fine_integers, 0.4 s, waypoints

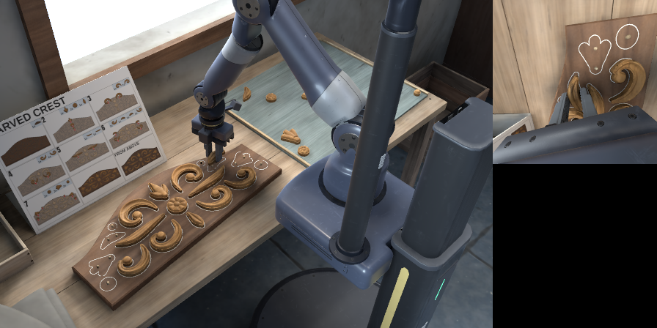R 458 113 62, -1 0 -100, -96 -27 1, 23. Base. Camera -435 801 1136, 53 -48 -70, -67 -74 0
45769,11335,6237,25000,-18999,-100,2348,0,0,0

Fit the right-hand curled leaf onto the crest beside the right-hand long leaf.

45705,11377,5274,24985,-18984,30,21,8,-22,0
